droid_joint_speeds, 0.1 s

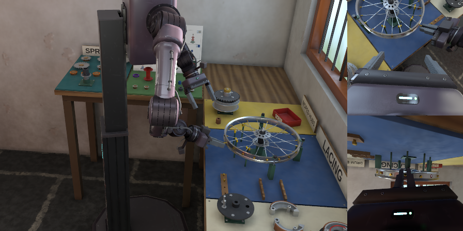R joints -18 51 -72 107 71 -13 -152, 305 -240 78, 90 -6 -43, 0 99 -14, 7. L joints 24 45 -80 131 -15 -51 48, 283 -48 176, 34 -56 -76, -86 -52 0, 110. Torso joints 917. Base. Camera -196 -1453 952, 21 84 -50, 98 -22 4

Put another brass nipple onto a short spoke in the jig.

[0.02, 0.01, 0.02, 0.02, -0.02, -0.03, -0.01, 1.00, 0.00, 0.00, 0.00, 0.00, 0.00, 0.00, 0.00, 0.00, 0.000, 0.000, 0.000, 0.00]
